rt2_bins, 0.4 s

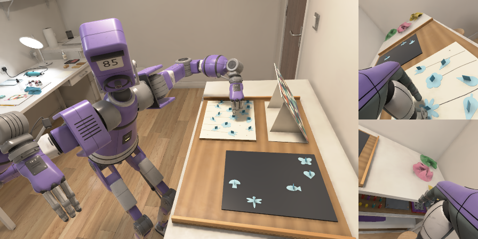R 316 -367 1117, 0 0 -100, 100 0 0, 96, tips 15 -12 123, 21 106 124, 4 106 125, -13 107 122. L 326 445 936, 3 -7 -100, -61 79 -8, 8, tips 15 -31 125, 15 -62 126, 7 -45 70, -11 -41 63. Camera 850 -426 1587, -61 57 -55, 74 66 -13

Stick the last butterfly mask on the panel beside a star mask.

0 128 128 128 128 128 128 0 128 128 128 128 128 128 128 128 128 128 128 128 169 102 144 133 121 175 233 128 128 128 128 128 128 128 128 130 128 128 129
